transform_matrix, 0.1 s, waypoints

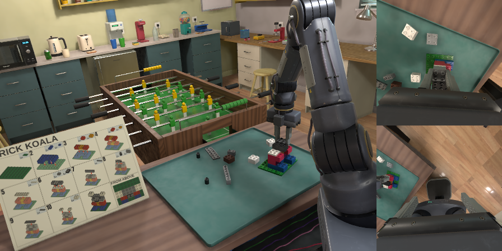R 375 -34 379, 0 0 -100, 0 -100 0, 110. L 409 332 93, 0 0 -100, -45 -89 0, 30. Base. Camera -637 341 642, 86 29 -41, 28 -96 -10
right matrix: 1.000 0.000 0.000 0.375 0.000 -1.000 -0.001 -0.034 0.000 0.001 -1.000 0.379; gripper: 0.110
left matrix: 0.893 -0.450 -0.002 0.409 -0.450 -0.893 -0.001 0.332 -0.001 0.002 -1.000 0.093; gripper: 0.030
base: 0.000 0.000 0.000

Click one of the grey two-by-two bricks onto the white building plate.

right matrix: 1.000 0.000 0.000 0.376 0.000 -1.000 -0.001 -0.034 0.000 0.001 -1.000 0.380
left matrix: 0.893 -0.451 -0.003 0.409 -0.451 -0.893 0.002 0.331 -0.003 0.000 -1.000 0.091; gripper: 0.048
